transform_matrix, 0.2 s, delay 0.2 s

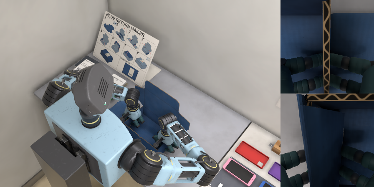R 389 -102 8, 0 -4 -100, 3 100 -4, 25, tips 19 -16 110, 19 25 110, -19 26 110, -19 -17 109. L 395 129 -2, 0 0 -100, 4 100 0, 0, tips 18 6 106, 19 -7 106, -19 -5 106, -19 7 106. Base. Camera -309 -546 1410, 48 43 -77, 66 -75 0
right matrix: -1.000 0.027 0.003 0.389 0.027 0.999 -0.038 -0.102 -0.004 -0.038 -0.999 0.008; gripper: 0.025; thumb: 0.019 -0.016 0.110; index: 0.019 0.025 0.110; middle: -0.019 0.026 0.110; ring: -0.019 -0.017 0.109
left matrix: -0.999 0.035 0.003 0.395 0.035 0.999 -0.001 0.129 -0.003 -0.001 -1.000 -0.002; gripper: 0.000; thumb: 0.018 0.006 0.106; index: 0.019 -0.007 0.106; middle: -0.019 -0.005 0.106; ring: -0.019 0.007 0.106
base: 0.000 0.000 0.000

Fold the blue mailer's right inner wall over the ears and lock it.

right matrix: -0.999 0.034 0.000 0.388 0.034 0.994 -0.104 -0.109 -0.003 -0.104 -0.995 -0.008; gripper: 0.000; thumb: 0.019 -0.008 0.100; index: 0.019 0.005 0.097; middle: -0.019 0.004 0.097; ring: -0.019 -0.004 0.097
left matrix: -0.999 0.036 -0.003 0.393 0.036 0.999 0.000 0.131 0.003 0.000 -1.000 -0.016; thumb: 0.018 -0.003 0.100; index: 0.019 0.008 0.095; middle: -0.019 0.010 0.093; ring: -0.019 -0.009 0.093
